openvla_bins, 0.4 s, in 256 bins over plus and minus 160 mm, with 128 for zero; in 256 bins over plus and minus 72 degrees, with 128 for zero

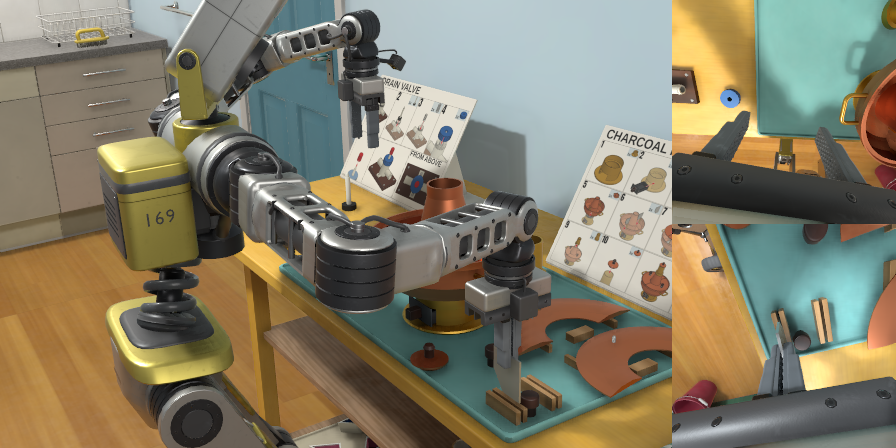R 239 185 1217, 6 93 35, 89 -21 40, 2. L 56 -171 1700, 6 93 35, 33 31 -89, 79. Base. Camera 712, -6 -93 -35

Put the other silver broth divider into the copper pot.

134 77 151 130 153 137 0 128 128 128 128 128 128 182 128 128 128
